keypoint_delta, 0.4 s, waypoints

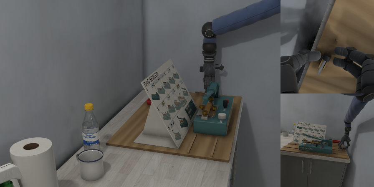R 369 626 1847, 0 100 0, 2 0 -100, 29, tips 0 -26 158, 15 25 160, -15 25 160. Base. Camera 657, -1 32 95, 100 3 0

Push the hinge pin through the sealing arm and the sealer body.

R500512502500500504500500496t500500499i500500500m500500500 B500500500
